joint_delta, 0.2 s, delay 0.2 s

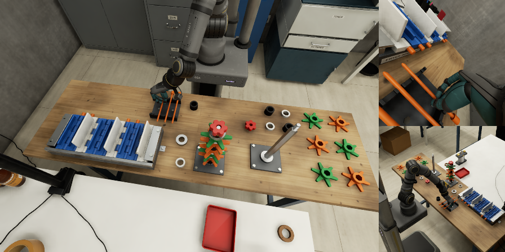R joints -9 15 -24 133 -55 37 122, 356 -180 32, 0 0 -100, 0 -100 0, 0, tips 14 25 105, 17 36 98, 3 38 97. Torso joints 494. Base. Camera 818 16 652, -50 -8 -86, -15 99 0

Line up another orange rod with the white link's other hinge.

R557476464473498467418500t500504498i499497499m500499499 B500500500
